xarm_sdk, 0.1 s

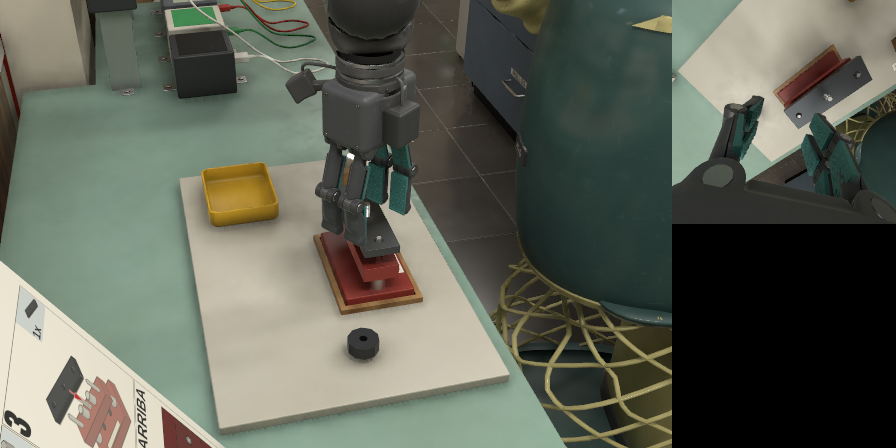R 450 360 149, 0 0 -100, -66 -75 0, 61. Camera 491 1051 623, -1 -81 -58, -100 1 0
arm.set_servo_cartesian([450.5, 360.2, 148.7, 179.8, 0.1, -41.6])
arm.set_gripper_position(459)

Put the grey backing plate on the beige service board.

arm.set_servo_cartesian([449.2, 328.5, 149.4, 179.3, -0.3, -58.4])
